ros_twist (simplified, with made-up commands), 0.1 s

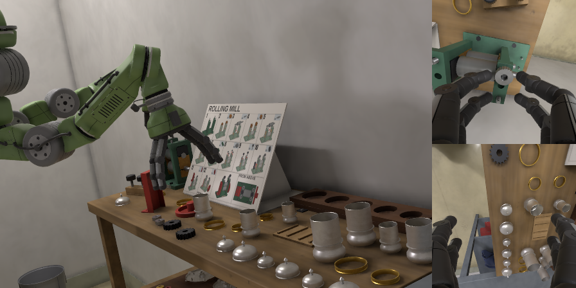R 380 -499 183, 14 -15 -98, 99 1 14, 126, tips 18 -74 147, 18 74 147, -18 74 147, -18 -74 147. L 638 196 176, 10 2 -100, -17 99 0, 32, tips 18 24 146, 18 -24 147, -18 -24 147, -18 24 146. Base. Camera -134 -1593 430, 47 87 -16, 85 -50 -17

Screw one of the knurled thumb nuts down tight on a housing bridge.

right_twist: {linear: {x: 0.000, y: 0.000, z: 0.000}, angular: {x: 0.00, y: 0.00, z: 0.00}}
right_gripper: {position: 0.126}
right_thumb: {thumb_x: 0.000, thumb_y: 0.000, thumb_z: 0.000}
right_index: {index_x: 0.000, index_y: 0.000, index_z: 0.000}
right_middle: {middle_x: 0.000, middle_y: 0.000, middle_z: 0.000}
right_ring: {ring_x: 0.000, ring_y: 0.000, ring_z: 0.000}
left_twist: {linear: {x: -0.020, y: 0.027, z: 0.000}, angular: {x: 0.01, y: -0.04, z: 2.14}}
left_gripper: {position: 0.032}
left_thumb: {thumb_x: 0.000, thumb_y: 0.000, thumb_z: 0.000}
left_index: {index_x: 0.000, index_y: 0.000, index_z: 0.000}
left_middle: {middle_x: 0.000, middle_y: 0.000, middle_z: 0.000}
left_ring: {ring_x: 0.000, ring_y: 0.000, ring_z: 0.000}
cmd_vel: {linear: {x: 0.000, y: 0.000}, angular: {z: 0.00}}
